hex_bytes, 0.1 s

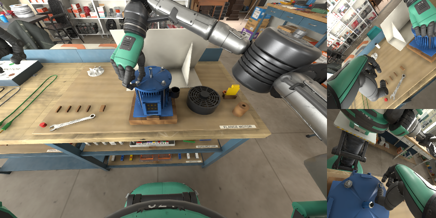R -87 232 289, -1 100 0, -41 0 -91, 9, tips 18 30 106, 18 64 107, 6 44 74, -10 40 66, -21 39 60. L -337 135 220, 0 100 0, -15 0 -99, 11, tips 17 -28 107, 18 -66 108, 6 -43 74, -10 -40 66, -22 -39 59. Base. Head -2 43. Camera 411, 0 78 63, 100 -1 0

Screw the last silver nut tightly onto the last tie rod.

7EE8058027FE7FF799F2280883F7FF8127CB800800800800800800800800800800800800800800800800E19800800800800800800800800800800800800800800800800800800800800
